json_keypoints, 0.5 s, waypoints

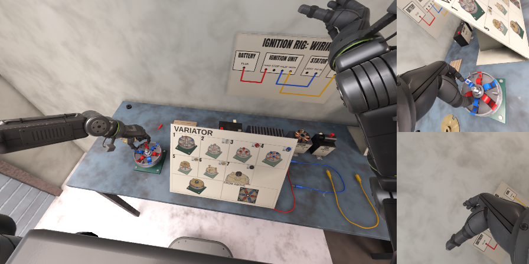R 540 -182 588, 77 61 17, 61 -79 4, 81, tips 13 -10 103, 18 89 104, 3 90 105, -11 90 102, -24 88 86. L 455 282 137, -2 1 -100, -65 76 3, 26, tips 12 -12 105, 12 -66 105, 6 -36 61, -9 -34 53, -18 -34 48. Base. Camera 128 10 673, 62 7 -78, 12 -99 0
{"right": {"points": [447.3, -254.9, 567.1, 509.1, -141.9, 585.9, 570.9, -221.2, 589.8], "thumb": [12.5, -10.3, 103.3], "index": [17.8, 89.0, 104.3], "middle": [3.3, 89.6, 105.3], "ring": [-10.6, 89.9, 102.2], "little": [-23.7, 87.9, 85.8]}, "left": {"points": [458.2, 280.9, 257.0, 440.4, 299.9, 137.6, 470.4, 264.9, 136.5], "thumb": [12.2, -12.4, 104.6], "index": [12.0, -65.7, 105.0], "middle": [5.7, -36.4, 60.5], "ring": [-8.5, -33.9, 52.5], "little": [-18.4, -33.8, 47.7]}, "base": [0.0, 0.0, 0.000]}

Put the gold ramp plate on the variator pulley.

{"right": {"points": [447.7, -254.7, 567.0, 509.6, -141.8, 585.7, 571.4, -221.1, 589.6]}, "left": {"points": [508.2, 350.0, 271.2, 500.5, 360.4, 149.7, 545.9, 351.1, 155.0], "thumb": [12.3, -12.1, 104.6], "index": [12.1, -65.8, 104.9], "middle": [5.2, -36.8, 61.9], "ring": [-8.5, -33.7, 55.6], "little": [-18.4, -33.7, 48.9]}, "base": [-0.1, 0.0, 0.000]}
